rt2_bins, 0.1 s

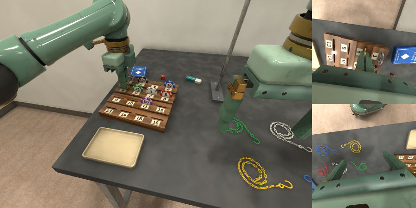R 452 -147 146, 0 0 -100, 0 100 0, 110. L 691 156 51, 0 0 -100, 98 -22 0, 2. Camera 290 8 325, 75 7 -66, 10 -100 0

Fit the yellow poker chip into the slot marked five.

0 128 128 128 128 128 128 0 128 128 127 128 128 128 255
